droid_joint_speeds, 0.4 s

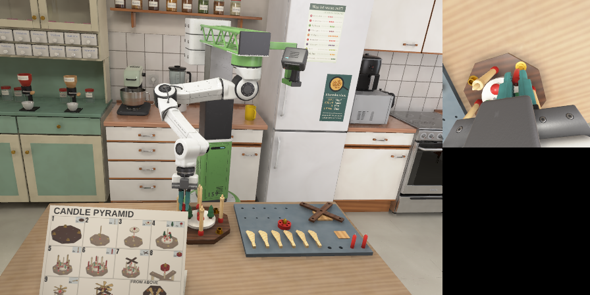R joints 96 86 -117 115 62 -57 46, 700 -356 146, 25 -7 -97, -30 -95 -1, 13. Torso joints 529. Base. Camera 1811 -602 834, -88 30 -36, 30 95 6

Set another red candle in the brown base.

[0.02, -0.11, -0.11, -0.10, -0.12, 0.08, -0.03, 1.00, -0.002, 0.000, 0.000, 0.000]
